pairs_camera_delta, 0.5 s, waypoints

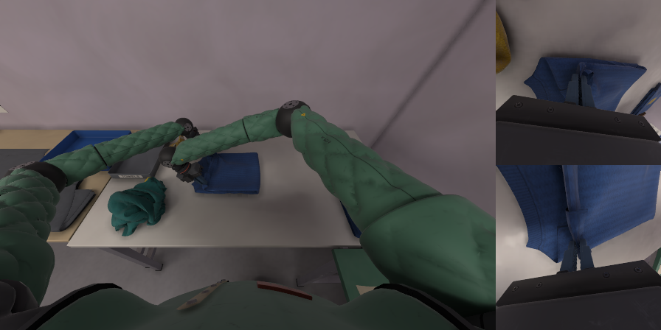R -219 88 816, 47 58 66, 88 -31 -36, 8. L -214 -65 943, 47 58 67, 88 -30 -36, 3. Base. Head 0 49. Camera 723, 0 -65 -76

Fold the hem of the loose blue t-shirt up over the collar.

R: position x=-2 y=+3 z=+3 rotation rx=+0.1 ry=+0.2 rz=-0.3 grip=-1 | L: position x=-2 y=+3 z=+4 rotation rx=+0.0 ry=+0.1 rz=-0.3 grip=-2 | base forward=+0 left=+0 turn_left=+0.0
